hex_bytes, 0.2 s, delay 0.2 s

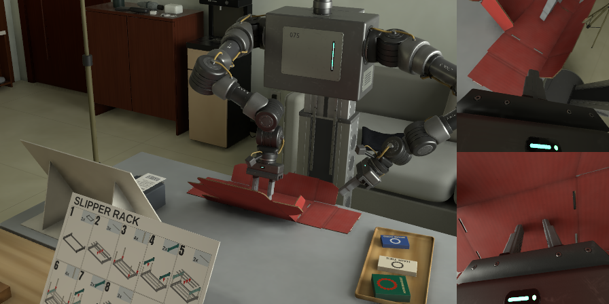R 113 908 1768, -10 98 -19, -88 0 47, 40. L 366 855 1716, -71 70 10, 13 0 99, 0. Base. Camera 1684, 0 39 92, 100 -1 0

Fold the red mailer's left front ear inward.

800800800800800800A2288689B9207E47F980AFFF800800800
